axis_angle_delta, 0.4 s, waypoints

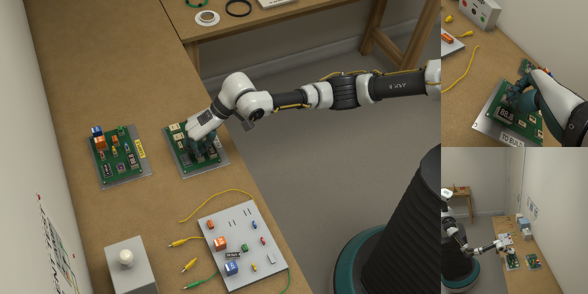R 564 -545 46, 12 -2 -99, 98 -16 12, 2, tips 15 36 124, 24 51 125, 6 56 125, -10 43 56, -22 42 51. Base. Camera 953 172 1140, -33 -51 -80, -84 55 -1

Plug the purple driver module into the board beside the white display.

position: -0.1 0.3 0.3; rotation: 0.29 -0.63 0.72 3.4; gripper: 0.0; thumb: 0.1 1.2 -0.4; index: -0.1 -0.3 -0.1; middle: 0.0 -0.7 -0.3; ring: 0.0 0.0 0.0; little: 0.0 0.0 0.0
base: 0.0 0.0 0.0
